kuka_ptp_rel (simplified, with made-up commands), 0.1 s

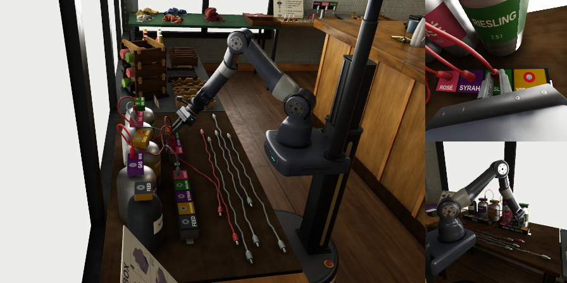R joints 38 59 87 86 35 -129, 573 -243 70, 69 19 -70, 26 -97 0, 16. Torso joints 513. Base. Camera 698 1295 891, -18 -85 -49, -98 17 6

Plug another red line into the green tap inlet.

PTP_REL {A1 -0.05, A2 0.60, A3 -0.18, A4 0.61, A5 -0.05, A6 -0.70}
GRIP(0.0)
